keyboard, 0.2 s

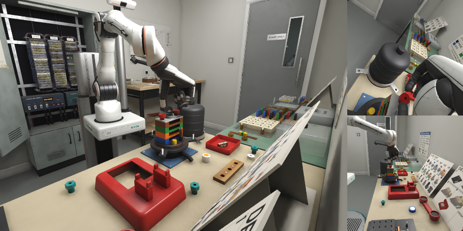R 10 192 698, 3 100 2, 79 -3 62, 15, tips 24 41 154, 24 93 157, 9 61 105, -14 57 94, -31 56 84. Base. Camera 361, 0 29 96, 100 -1 0

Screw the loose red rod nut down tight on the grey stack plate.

> f1 q3 x7 thumb 0 3 0 index 1 -3 0
